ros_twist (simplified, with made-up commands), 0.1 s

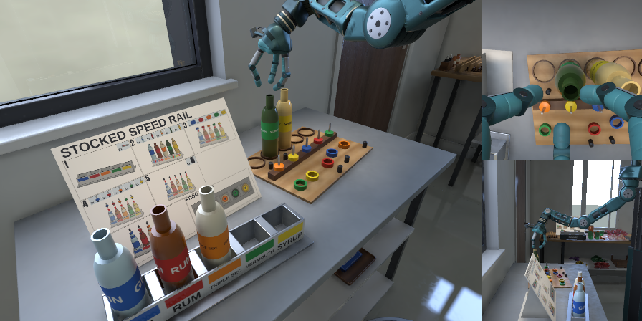R 610 -282 273, 20 -2 -98, -76 -63 -14, 44, tips 0 -30 153, 26 15 152, -26 15 152. Base. Camera 293 481 503, 42 -74 -52, -89 -46 -6

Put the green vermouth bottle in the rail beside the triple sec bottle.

twist: {linear: {x: 0.002, y: -0.012, z: -0.065}, angular: {x: 0.00, y: 0.00, z: 0.00}}
gripper: {position: 0.043}
thumb: {thumb_x: 0.000, thumb_y: 0.000, thumb_z: 0.000}
index: {index_x: 0.000, index_y: 0.000, index_z: 0.000}
middle: {middle_x: 0.000, middle_y: 0.000, middle_z: 0.000}
cmd_vel: {linear: {x: 0.000, y: 0.000}, angular: {z: 0.00}}
